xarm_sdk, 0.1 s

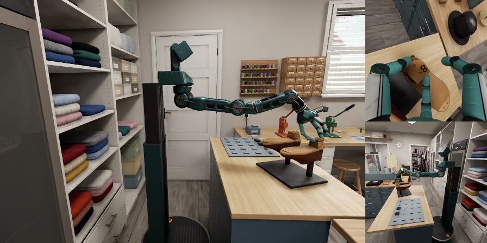R 763 -268 1148, 28 -52 -81, -76 -63 14, 59, tips 0 -45 153, 40 23 152, -19 11 154. Base. Camera 161 -1211 1433, -7 98 -21, 100 7 -2
arm.set_servo_cartesian([763.0, -267.8, 1148.2, 169.9, -34.8, -44.3])
arm.set_gripper_position(340)
arm.move_thumb(0.0, -44.9, 153.4)
arm.move_index(40.0, 23.1, 152.2)
arm.move_middle(-19.4, 11.2, 153.5)
base.move(0.0, 0.0, 0.0)

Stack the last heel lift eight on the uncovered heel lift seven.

arm.set_servo_cartesian([763.3, -268.0, 1145.9, 169.9, -34.8, -44.3])
arm.set_gripper_position(251)
arm.move_thumb(0.0, -36.4, 152.1)
arm.move_index(40.0, 23.6, 152.3)
arm.move_middle(-12.3, 7.0, 150.6)
